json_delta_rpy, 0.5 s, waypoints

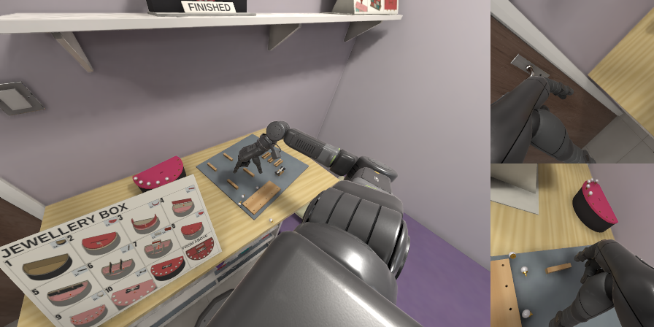R 373 -429 112, 0 0 -100, 73 69 0, 67, tips 15 -9 124, 15 102 125, 6 44 75, -10 40 66, -21 39 59. L 658 376 281, -1 0 -100, -89 45 1, 96, tips 15 13 123, 23 -104 125, 6 -106 126, -10 -40 66, -21 -39 59. Base. Head -47 43. Camera 61 -62 628, 47 -53 -70, -73 -68 2

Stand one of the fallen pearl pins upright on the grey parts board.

{"right": {"position": {"x": -18.1, "y": -9.9, "z": -25.0}, "rotation": {"roll": 0.0, "pitch": 0.1, "yaw": 17.1}, "grip": 0.34, "thumb": {"thumb_x": 0.1, "thumb_y": 25.0, "thumb_z": 0.7}, "index": {"index_x": 0.1, "index_y": -23.4, "index_z": 0.8}, "middle": {"middle_x": 0.0, "middle_y": 0.0, "middle_z": -0.1}, "ring": {"ring_x": -0.1, "ring_y": 0.5, "ring_z": -0.5}, "little": {"little_x": -0.5, "little_y": 0.4, "little_z": -1.7}}, "left": {"position": {"x": 0.3, "y": 0.6, "z": 0.2}, "rotation": {"roll": -0.1, "pitch": 0.0, "yaw": 0.0}, "thumb": {"thumb_x": 0.1, "thumb_y": 0.0, "thumb_z": 0.0}, "index": {"index_x": 0.0, "index_y": -1.5, "index_z": 0.0}, "middle": {"middle_x": 0.0, "middle_y": -0.2, "middle_z": 0.0}, "little": {"little_x": 0.2, "little_y": 0.0, "little_z": -0.1}}, "base": {"forward": -0.2, "left": -0.1, "turn_left": 0.0}, "head": {"pan": 0.5, "tilt": 0.0}}
